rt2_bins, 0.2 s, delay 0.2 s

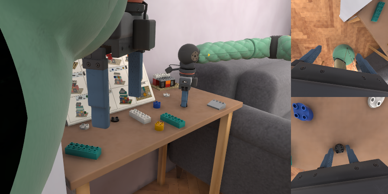R 664 -182 759, 0 0 -100, 42 -91 0, 40. L 407 434 995, 0 0 -100, 41 -91 0, 110. Base. Camera 177 645 1113, 62 -71 -34, -75 -66 3

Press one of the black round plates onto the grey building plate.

0 128 129 128 128 128 128 255 128 128 128 128 128 128 0 128 128 128
